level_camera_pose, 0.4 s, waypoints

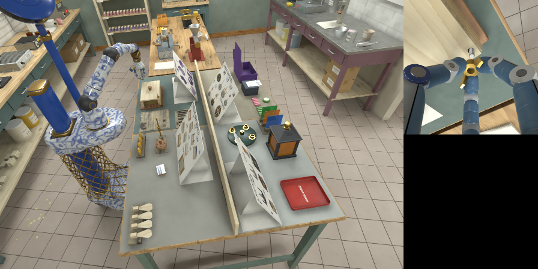R -557 962 1705, 0 100 0, -52 0 85, 11, tips 0 -14 146, 12 7 146, -10 6 145. Base. Camera 1095, -4 70 72, 100 6 0
R361741676500600500448500585011t500500500i500500500m500500500 B500500500

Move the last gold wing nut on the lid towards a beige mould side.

R360745676500600500448500586008t500522487i477480481m519488487
